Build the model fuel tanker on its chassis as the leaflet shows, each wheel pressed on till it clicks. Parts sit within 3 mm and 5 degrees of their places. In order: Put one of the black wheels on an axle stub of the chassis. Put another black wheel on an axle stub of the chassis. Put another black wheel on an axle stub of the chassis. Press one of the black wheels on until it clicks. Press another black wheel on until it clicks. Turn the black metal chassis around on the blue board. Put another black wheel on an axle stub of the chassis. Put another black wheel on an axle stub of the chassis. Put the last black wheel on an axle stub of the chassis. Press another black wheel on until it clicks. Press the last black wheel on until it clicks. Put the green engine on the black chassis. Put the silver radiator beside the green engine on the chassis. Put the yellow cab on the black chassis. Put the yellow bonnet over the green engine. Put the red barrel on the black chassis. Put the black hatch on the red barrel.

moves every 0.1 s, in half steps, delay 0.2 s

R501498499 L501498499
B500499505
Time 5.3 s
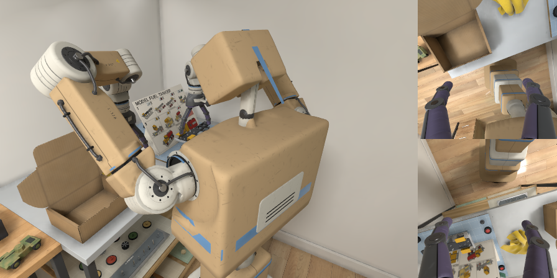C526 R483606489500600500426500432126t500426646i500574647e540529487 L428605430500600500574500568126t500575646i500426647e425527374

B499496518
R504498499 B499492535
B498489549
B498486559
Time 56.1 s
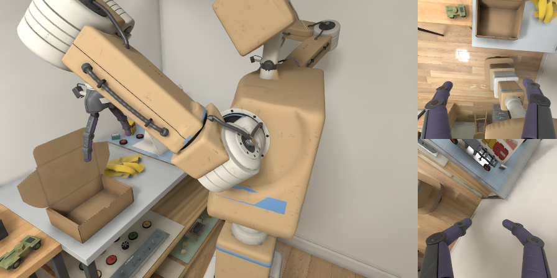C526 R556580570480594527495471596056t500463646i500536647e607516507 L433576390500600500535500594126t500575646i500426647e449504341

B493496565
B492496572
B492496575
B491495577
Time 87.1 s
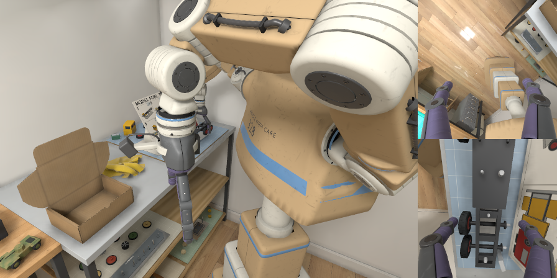C526 R484652580500600499412501547114t500436647i500567646e515547546 L484576338501600500470500595126t500575646i500426647e529504307

hold
R501496492
R494496481
R485496468
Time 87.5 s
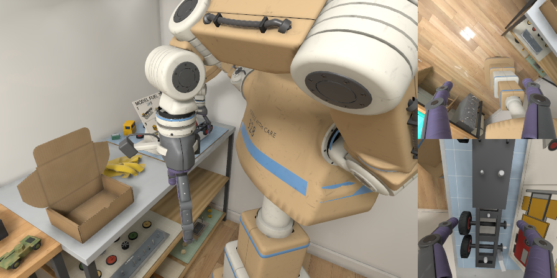C526 R484652580500600499412501547110t500437646i500563647e515547546 L484576338501600500470500595126t500575646i500426647e529504307

R477494454
R473494442502502501500
R471496442
R470496439
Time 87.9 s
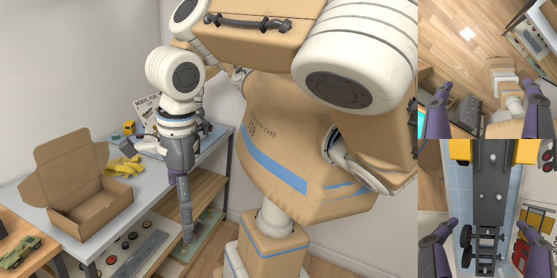C526 R480651572500600499412500547110t500437646i500563647e515546546 L484576337501600500470500595126t500575646i500426647e529504307

R471496442
R471496442500502500500
R471496442
R473496447
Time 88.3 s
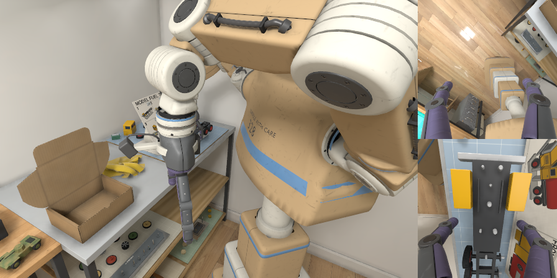C526 R474651561500600500412500548110t500437646i500563647e515546546 L484576337501600500470500595126t500575646i500426647e529504307

R479496455
R488496473
hold
R501496496
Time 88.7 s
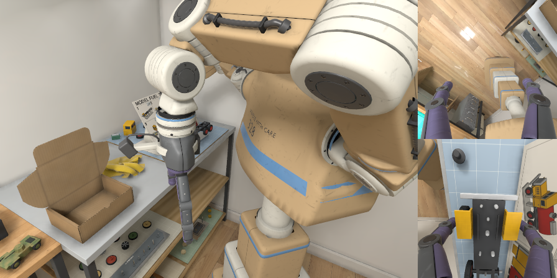C526 R467651549500600500413500548110t500437646i500563647e512548545 L484576337501600500470500595126t500575646i500426647e529504307

hold
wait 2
R501500496t500510500i500488500
R500500494
Rt500509500i500488500
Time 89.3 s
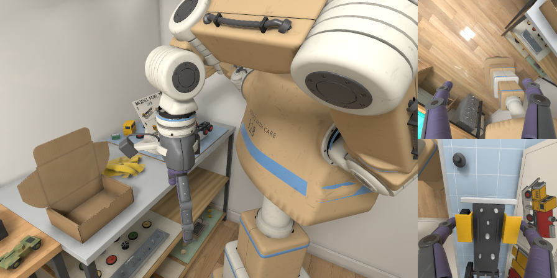C526 R467651548500600500413500548109t500437646i500563647e511549545 L484576337501600500470500595126t500575646i500426647e529504307

R501498496t500499500i500489500
Rt500502501i500490500
Rt500515501i500474498
Rt500530499i500459493
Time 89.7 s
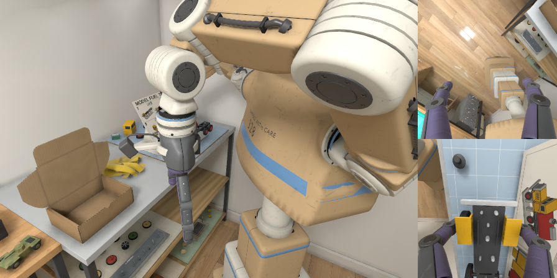C526 R467652548500600500413500548090t500444646i500550647e511549545 L484576337501600500470500595126t500575646i500426647e529504307

Rt500533497i500454490
Rt500536495i500449486
R504498499t500537494
hold
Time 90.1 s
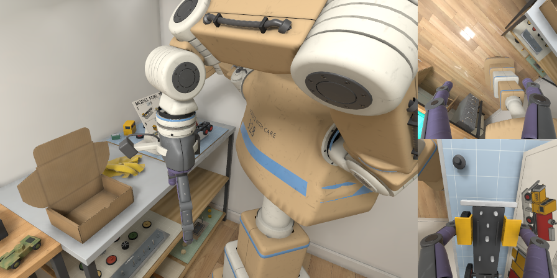C526 R466651547499600500412500548083t500447647i500547647e511549545 L484576337501600500470500595126t500575646i500426647e529504307

R506502502499504497500t500532496i500463492
Rt500525498i500472497
Rt500519499i500480499
Rt500516499i500485500
Rt500513500i500489501
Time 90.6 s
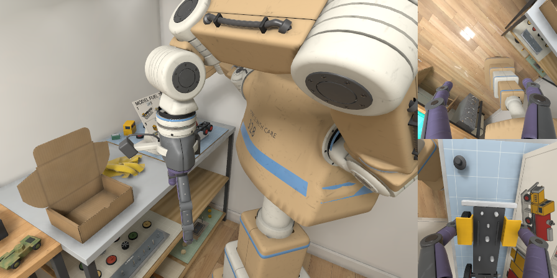C526 R466651547498600500412499547077t500448646i500541645e512549545 L484576337501600500470500595126t500575646i500426647e529504308

Rt500511500i500491502
Rt500510500i500493502
Rt500507500i500495501
Rt500503500i500498501
Rt500499500i500501500
R506500502t500497500i500503501
Rt500496500i500506501
Rt500486500i500523502
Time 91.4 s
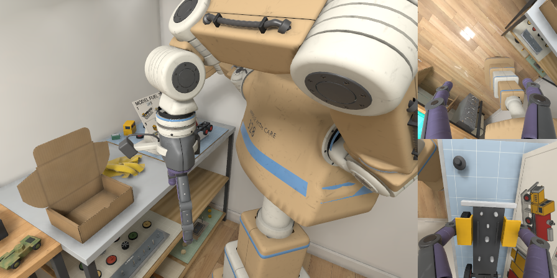C526 R466651547499600500412499547080t500445646i500541644e511549545 L484576337501600500470500595126t500575646i500426647e529504308

Rt500486500i500531501
Ri500532498
Rt500498500i500511500
Rt500501500i500498501
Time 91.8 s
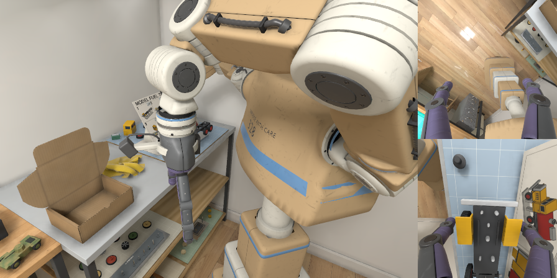C526 R467652548500600500412500548119t500430646i500566646e511549545 L484576338501600500470500595126t500575646i500426647e529504308

Rt500502500i500492502
hold
Rt500501500
hold
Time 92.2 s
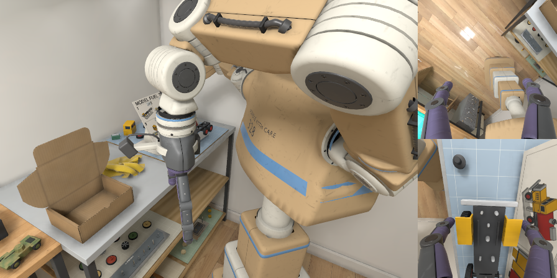C526 R467652548500600500413500549122t500431646i500569646e511549545 L484576337501600500470500595126t500575646i500426647e529504307

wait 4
R503494499
R503480499
R503462499
R504450499
R504444499
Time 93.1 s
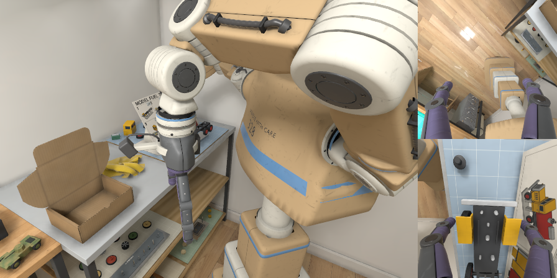C526 R466650548500600500413500549120t500432646i500568647e512548545 L484576338501600500470500595126t500575646i500426647e529504307

R503448499
R503458499
R503474497
hold
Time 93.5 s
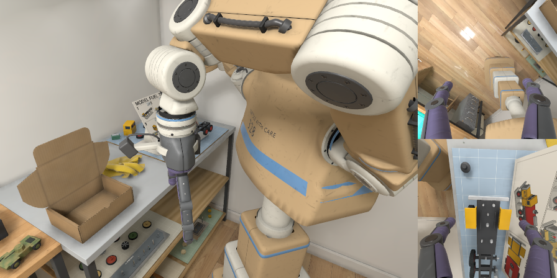C526 R467639548499600500413500549120t500432646i500568647e515545546 L484576337501600500470500595126t500575646i500426647e529504307

hold
hold
R505498504t500511500i500488500
R509496511
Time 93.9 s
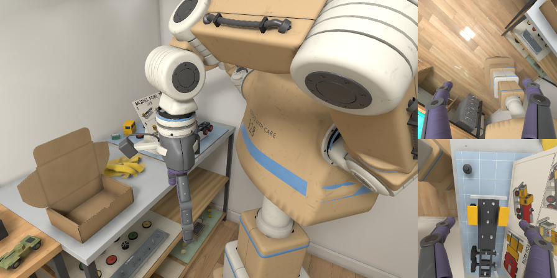C526 R467636548500600500413500549120t500432646i500568647e516544546 L484576338501600500470500595126t500575646i500426647e529504307

R515494520t500509500i500488500
R517494525t500505500i500488500
R520496530t500505500i500488500
R521496532500498500500t500505500i500488500
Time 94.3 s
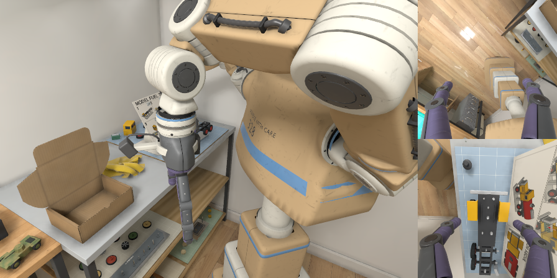C526 R468636551500600500413500549095t500443646i500555647e517543546 L484576337501600500470500595126t500575646i500426647e529504307

R523494533t500507500i500495500
R523494533t500508500i500495500
R521494532t500509500e506504502
R521494532t500499500i500499500
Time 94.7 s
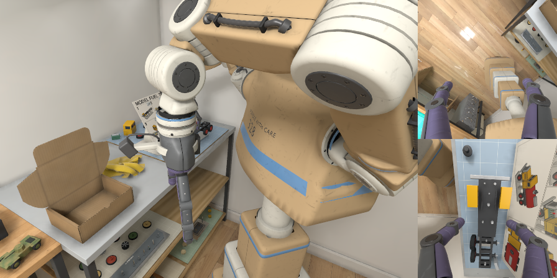C526 R473636558500600499412500548076t500451646i500543647e519541546 L484576338501600500470500595126t500575646i500426647e529504307

R520494530t500504500i500486499
R518496527t500502500i500499500
R516496520502498501500t500504500i500501500
R512496515t500503500
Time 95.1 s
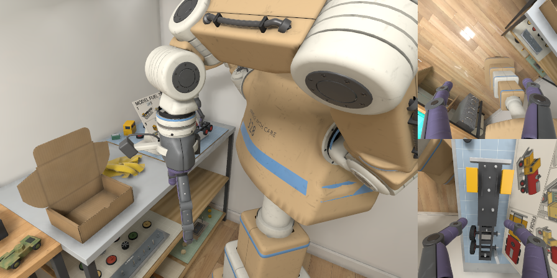C526 R476635565500600499412500548063t500456646i500536646e521541546 L484576338501600500470500595126t500575646i500426647e529504307

hold
R504496501
hold
hold
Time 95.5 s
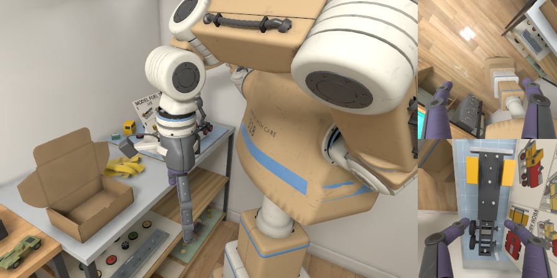C526 R478635568500600500412500547063t500460646i500540647e522540546 L484576337501600500470500595126t500575646i500426647e529504307

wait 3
R503508499
R501520498500502500500
R501532498
R501540498500502500500
R503540499500502500500
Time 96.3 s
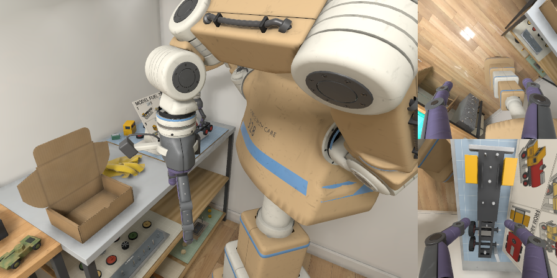C526 R478638568500600500412500547063t500460646i500540647e521541546 L484576337501600500470500595126t500575646i500426647e529504307

R502532501
R503522499
R503512499
R503504499
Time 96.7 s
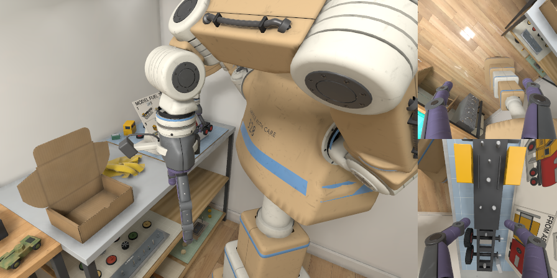C526 R478647569500600499413501549063t500460646i500540647e517545546 L484576338501600500470500595126t500575646i500426647e529504307

hold
hold
Rt500505500i500495500
hold
Rt500505500i500495500
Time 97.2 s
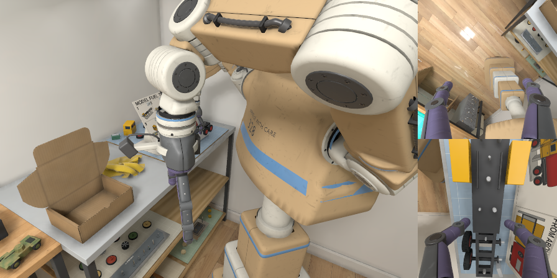C526 R478649569500600500413500549063t500460646i500540647e517546546 L484576337501600500470500595126t500575646i500426647e529504307

Rt500505500i500495500
Rt500505500i500495500
Rt500501500i500495500
Ri500495500
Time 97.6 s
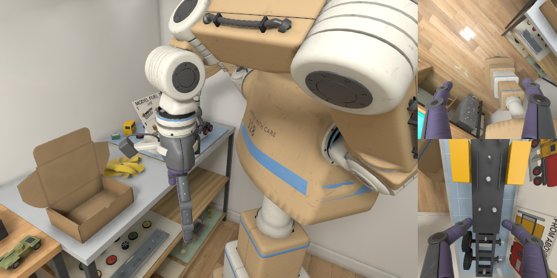C526 R478649569500600500413500549052t500466646i500534647e517546546 L484576337501600500470500595126t500575646i500426647e529504307

Ri500495500
Rt500507498i500493498
Rt500519495i500478493
Rt500529490i500464485
Rt500530489i500461482
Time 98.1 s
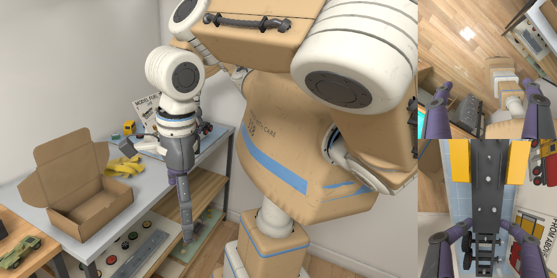C526 R478649569500600500413500549045t500467646i500529646e517546546 L484576338501600500470500595126t500575646i500426647e529504307

Rt500530489i500460482
hold
hold
R501484498
R501480498
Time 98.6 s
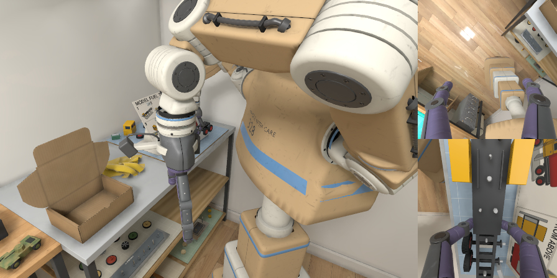C526 R478650569501600499413501548038t500471645i500526646e516546546 L484576338501600500470500595126t500575646i500426647e529504307

R503474499
R507470498502498501500
R510470495500490500500
R514464490500480500500
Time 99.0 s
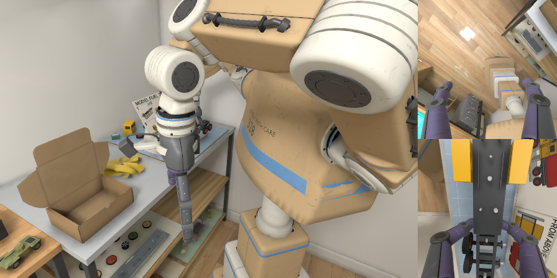C526 R477648569500600500413500548038t500471645i500526646e517545546 L484576338501600500470500595126t500575646i500426647e529504307

R520470485500466500500
R525478483499456502500
R527486482499450502500
R527488482500448500500
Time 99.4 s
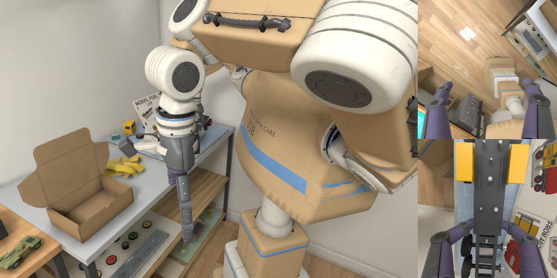C526 R480644567500600500406500534038t500471645i500526646e521542546 L484576338501600500470500595126t500575646i500426647e529504307

R527488482500444500500
R527488482500444500500
R522488484500446500500
R515488486500448500500
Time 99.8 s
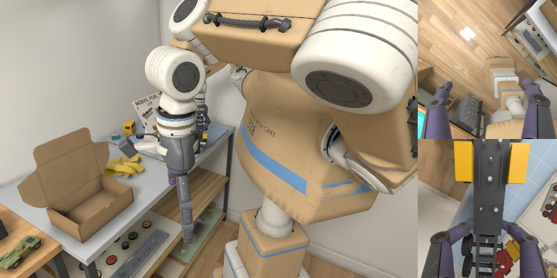C526 R485644563500600500400500495038t500471645i500526646e525538546 L484576338501600500470500595126t500575646i500426647e529504307

R510488489498446499500
R504488493498446499500
R502488494500446500500
R500488494500446500500
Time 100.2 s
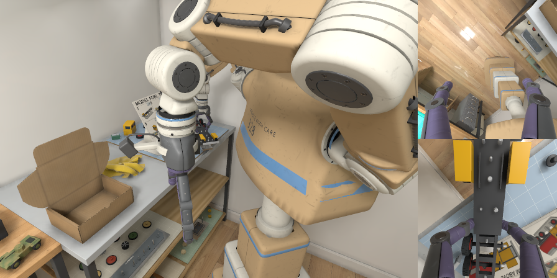C526 R488644561500600500411500455038t500471645i500526646e526535546 L484576338501600500470500595126t500575646i500426647e529504307

R502488494500446500500
R502488494500444500500
R502488494500444500500e496500499
R501486496500446500500
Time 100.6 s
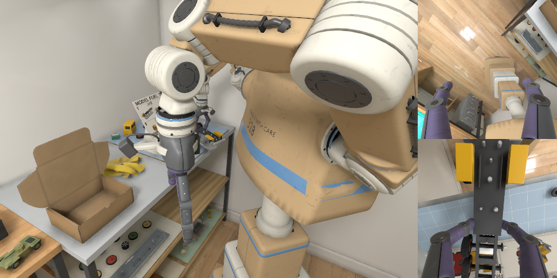C526 R488644560500600500436500423038t500471645i500526646e524533545 L484576338501600500470500595126t500575646i500426647e529504307

R499486496499448502500
R502488494501448503500
R502488494502444501500
R502486494500444500500
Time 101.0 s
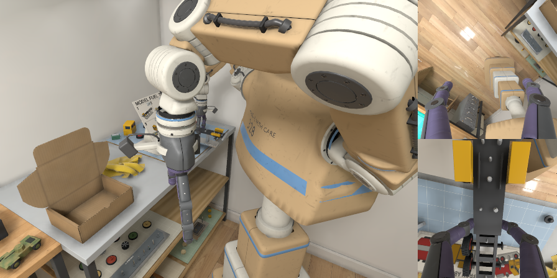C526 R487644559500600500473500404038t500471645i500526646e524533545 L484576338501600500470500595126t500575646i500426647e529504307

R497488495500446500500
R494488498500446500500
R489488503500446500500
R482486504500446500500
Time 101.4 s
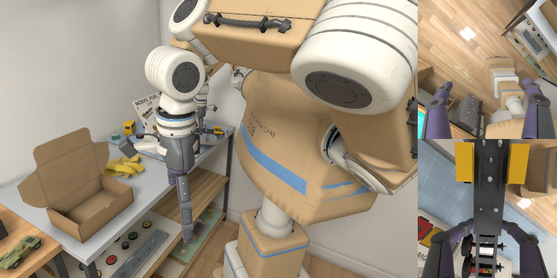C526 R486644558500600500516500401038t500471645i500526646e522531544 L484576338501600500470500595126t500575646i500426647e529504307

R477486505500446500500
R477488507502446501500
R476488509501446503500
R476488509500448500500
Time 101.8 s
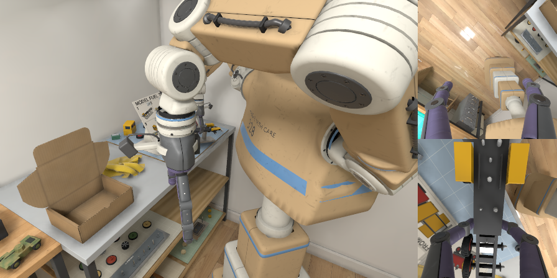C526 R482644559500600499554499416038t500471645i500526646e518532544 L484576338501600500470500595126t500575646i500426647e529504307

R478490508500456500500
R484494505502464501500
R493500502502476501500
R497504501501488503500
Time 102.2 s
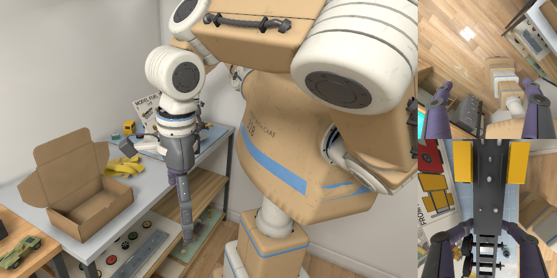C526 R476644562500600500582499442038t500471645i500526646e514534543 L484576338501600500470500595126t500575646i500426647e530504307

R501504498
R503500499
R503496499500500500500
R504494499
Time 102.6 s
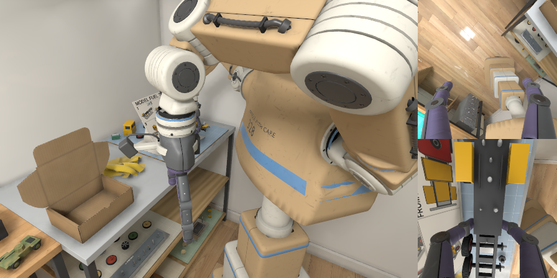C526 R475648562500600500588500453038t500471645i500526646e512537544 L484576338501600500470500595126t500575646i500426647e530504307

Rt500527490i500461481
hold
hold
hold
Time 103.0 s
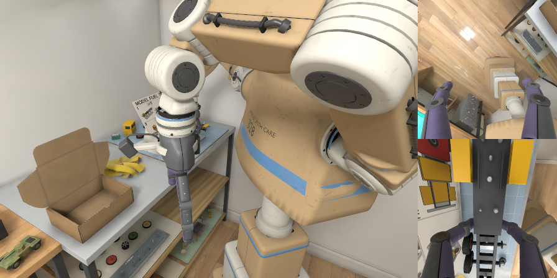C526 R475649562500600500588500453038t500472645i500526646e511538544 L484576338501600500470500595126t500575646i500426647e530504307

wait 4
R505496497t500514496i500479493
Rt500501500i500499500
Rt500498500i500502500
Rt500496500i500503500
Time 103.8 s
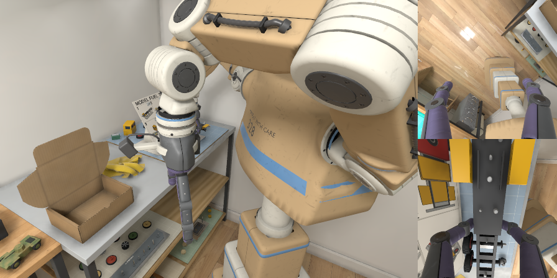C526 R475650562500600500588500453039t500471645i500526646e511539544 L484576337501600500470500595126t500575646i500426647e530504307

Rt500490500i500509499
Rt500489500i500510499
Rt500494500i500509499
Ri500504499
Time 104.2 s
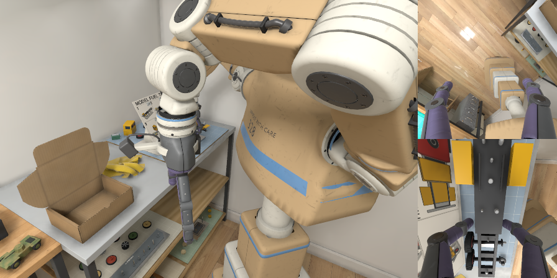C526 R475649562499600500588501453056t500464646i500536647e511538544 L484576337501600500470500595126t500575646i500426647e529504307

Ri500499500
Ri500498500
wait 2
R503490499
R503480499
R503464497
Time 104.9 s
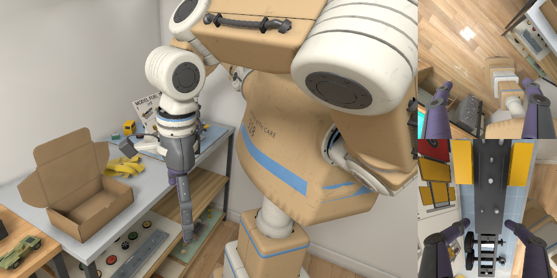C526 R475649562500600500588500453064t500460646i500540646e511538544 L484576337501600500470500595126t500575646i500426647e529504307

R503448497e513476498
R503444499
R503452499
R503466499
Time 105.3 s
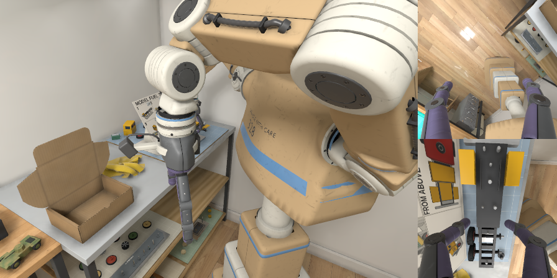C526 R475642562500600500588500453063t500460646i500540646e513534543 L484576337501600500470500595126t500575646i500426647e529504307

R503482499
hold
hold
hold
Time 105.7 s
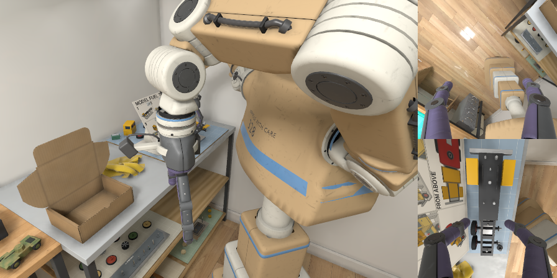C526 R475635562500600500588501453063t500460646i500540646e515530542 L484576337501600500470500595126t500575646i500426647e529504308

R503480497t500503500i500496500
R503460497t500510499i500485498
R503438499t500504500i500494500
R503422499t500511499i500484498
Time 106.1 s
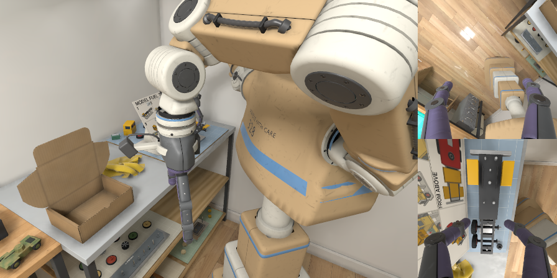C526 R475633562500600500588500453060t500462646i500538646e516529542 L484576338501600500470500595126t500575646i500426647e529504307

R504410499t500496501i500506501
R504406499
R503402499
R503402499t500498500
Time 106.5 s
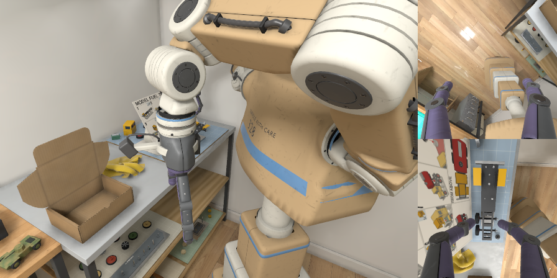C526 R475618562499600500588501453041t500469645i500527645e519519539 L484576337501600500470500595126t500575646i500426647e529504307

R503408497
R503418497
R503434499
R503454499
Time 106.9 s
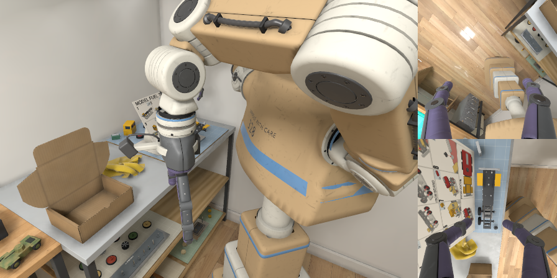C526 R475595562500600500588501453057t500463646i500536646e521508533 L484576337501600500470500595126t500575646i500426647e529504308

R503474499
hold
hold
hold
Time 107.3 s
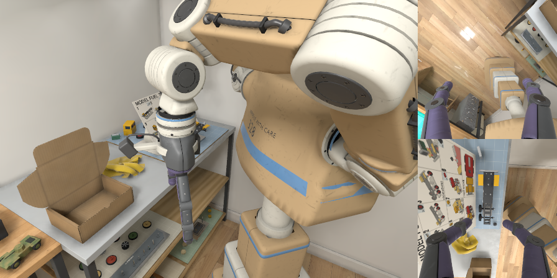C526 R475587562500600500588500453057t500463646i500536646e521504528 L484576337501600500470500595126t500575646i500426647e529504308

B499499503
B497494510
B494488521
B491481533
B489475544
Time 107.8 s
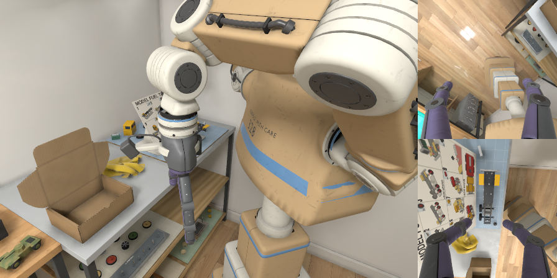C526 R473587562500600500589500454057t500463646i500536646e519504529 L485576337501600500469500595126t500575646i500426647e531504308

B487470554
B485466561
B483461569
B482459572
